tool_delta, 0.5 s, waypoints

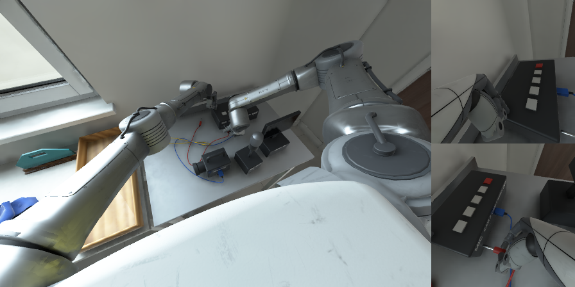R 67 654 490, -57 78 25, 81 50 30, 0, tips 18 40 122, 19 64 124, 7 49 67, -11 47 60. L -3 608 632, 26 96 -7, -41 5 -91, 0, tips 22 -48 87, 19 -49 133, 7 -47 80, -11 -43 72. Base. Head -23 58. Camera 696, 0 85 53, 100 0 0

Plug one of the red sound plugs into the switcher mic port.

R510501505500500500499t501510496i501491496m500500500r500500500 L499505508498500500500t500499501i498489503m500500500r500500501 B500500500
